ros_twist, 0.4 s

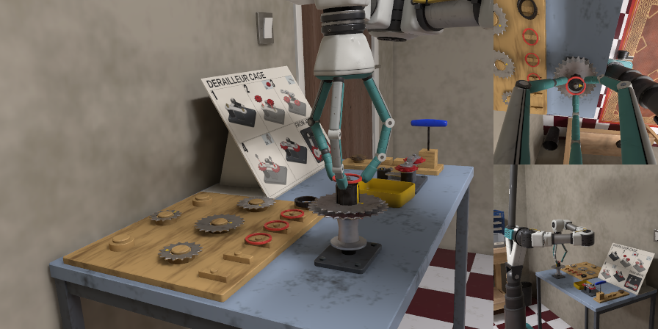R 351 -81 129, 0 0 -100, -92 40 0, 39, tips 0 -26 199, 23 13 199, -22 13 199. Camera 110 588 322, 51 -83 -23, -86 -51 -7

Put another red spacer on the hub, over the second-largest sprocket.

twist: {linear: {x: -0.001, y: -0.001, z: 0.001}, angular: {x: 0.01, y: 0.00, z: 0.00}}
gripper: {position: 0.025}
thumb: {thumb_x: 0.000, thumb_y: 0.000, thumb_z: 0.000}
index: {index_x: 0.000, index_y: 0.000, index_z: 0.000}
middle: {middle_x: 0.000, middle_y: 0.000, middle_z: 0.000}
